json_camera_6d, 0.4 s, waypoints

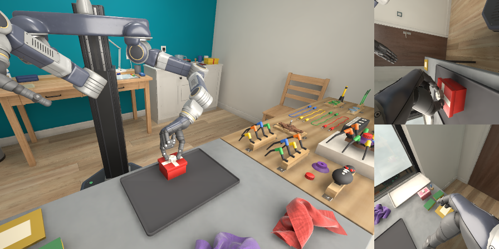R -361 -15 391, 63 70 32, -38 65 -66, 96, tips 15 -12 123, 21 106 124, 4 106 125, -13 107 122, -28 104 102. L -53 109 621, 5 98 -21, 99 -2 13, 13, tips 15 -26 124, 15 -64 125, 7 -44 67, -10 -42 59, -22 -40 54. Base. Camera 451, 4 -89 -45
{"right": {"position": [-0.361, -0.015, 0.391], "rotation": [0.671, -0.293, -0.681, -0.384, 0.648, -0.658], "gripper": 0.096, "thumb": [0.015, -0.012, 0.123], "index": [0.021, 0.106, 0.124], "middle": [0.004, 0.106, 0.125], "ring": [-0.013, 0.107, 0.122], "little": [-0.028, 0.104, 0.102]}, "left": {"position": [-0.053, 0.109, 0.621], "rotation": [-0.120, 0.218, 0.968, 0.991, -0.023, 0.128], "gripper": 0.013, "thumb": [0.015, -0.026, 0.124], "index": [0.015, -0.064, 0.125], "middle": [0.007, -0.044, 0.067], "ring": [-0.010, -0.042, 0.059], "little": [-0.022, -0.040, 0.054]}, "base": [0.000, 0.000, 0.000]}

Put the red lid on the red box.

{"right": {"position": [-0.361, -0.015, 0.391], "rotation": [0.671, -0.293, -0.681, -0.384, 0.648, -0.658], "gripper": 0.096, "thumb": [0.015, -0.012, 0.123], "index": [0.021, 0.106, 0.124], "middle": [0.004, 0.106, 0.125], "ring": [-0.013, 0.107, 0.122], "little": [-0.028, 0.104, 0.102]}, "left": {"position": [-0.053, 0.109, 0.621], "rotation": [-0.120, 0.218, 0.968, 0.991, -0.023, 0.128], "gripper": 0.022, "thumb": [0.015, -0.021, 0.124], "index": [0.015, -0.072, 0.126], "middle": [0.007, -0.044, 0.069], "ring": [-0.010, -0.042, 0.061], "little": [-0.022, -0.040, 0.056]}, "base": [0.000, 0.000, 0.000]}
